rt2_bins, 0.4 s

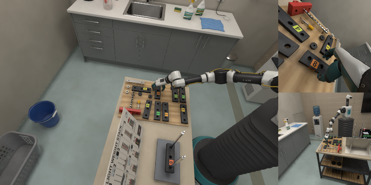R 344 -728 44, -6 -7 -100, 79 -62 0, 59, tips 16 10 124, 24 84 125, 7 84 125, -10 41 66, -21 39 60. Base. Camera 956 -175 1048, -36 -48 -80, -85 51 7

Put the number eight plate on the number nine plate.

0 127 128 116 128 128 128 97 128 128 128 128 128 128 128 128 128 128 128 128 128 128 128 128 128 128
